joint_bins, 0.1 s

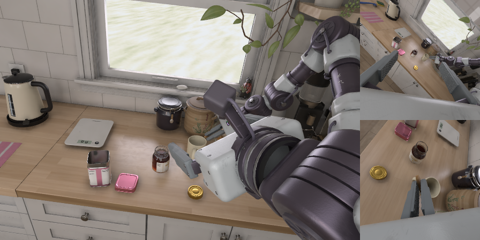R joints 8 124 -74 120 22 -4 -124, 355 -579 166, 70 -7 -71, 46 -72 52, 7. L joints 112 27 -59 130 -60 -6 -20, 399 -109 497, 34 -85 -41, -83 -48 30, 104. Torso joints 825. Camera 435 208 712, 3 -85 -52, -99 -9 9

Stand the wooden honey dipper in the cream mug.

133 125 124 122 133 133 139 1 128 128 128 128 128 128 128 255 128
